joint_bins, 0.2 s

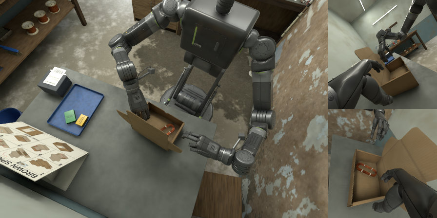R joints 55 37 -43 108 67 -80 -3, 476 -108 129, 0 0 -100, 56 83 0, 71, tips 15 4 125, 23 90 125, 7 90 125, -10 40 66, -21 39 60. L joints 40 36 -17 85 109 -83 -62, 484 167 143, 2 -57 -82, -9 82 -56, 80, tips 15 1 124, 24 -94 125, 6 -94 125, -10 -40 66, -21 -39 59. Torso joints 273. Base. Camera 724 132 900, -37 -19 -91, -53 85 4

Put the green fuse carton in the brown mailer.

116 153 142 137 133 133 133 189 128 128 128 128 128 128 128 128 128 128 128 128 128 128 128 128 128 128 128 128 128 128 212 128 128 128 128 128 128 128 128 128 128 128 128 128 128 128 128 128 128 128
